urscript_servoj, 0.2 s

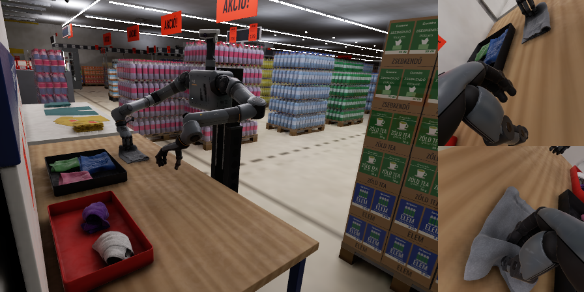R joints 34 52 -44 95 88 -66 -57, 536 -181 40, 0 -6 -100, 2 100 -6, 8, tips 18 37 122, 25 61 124, 6 63 123, -14 59 121. L joints 9 74 -19 101 109 -53 -57, 514 345 95, 6 -12 -99, -48 87 -13, 52, tips 17 -13 124, 27 -81 125, 6 -81 125, -16 -81 121. Torso joints 702. Base. Camera 1034 1365 537, -59 -75 -29, -79 61 4
servoj([0.5877, 0.9101, -0.7715, 1.6511, 1.5413, -1.1494, -0.9949]) # right
rq_move(233) # right
set_thumb([0.018, 0.037, 0.122]) # right
set_index([0.025, 0.061, 0.124]) # right
set_middle([0.006, 0.063, 0.123]) # right
set_ring([-0.014, 0.059, 0.121]) # right
servoj([0.1516, 1.2835, -0.3341, 1.7544, 1.9010, -0.9331, -1.0026]) # left
rq_move(118) # left
set_thumb([0.017, -0.013, 0.124]) # left
set_index([0.027, -0.081, 0.125]) # left
set_middle([0.006, -0.081, 0.125]) # left
set_ring([-0.016, -0.081, 0.121]) # left
set_torso([0.702])
set_base([0.000, 0.000, 0.0000])

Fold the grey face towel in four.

servoj([0.6070, 0.9175, -0.7794, 1.6755, 1.5215, -1.1701, -0.9505]) # right
rq_move(255) # right
set_thumb([0.019, 0.046, 0.119]) # right
set_index([0.024, 0.055, 0.122]) # right
set_middle([0.006, 0.060, 0.122]) # right
rq_move(117) # left
set_middle([0.006, -0.080, 0.125]) # left
set_base([0.000, 0.000, 0.0003])
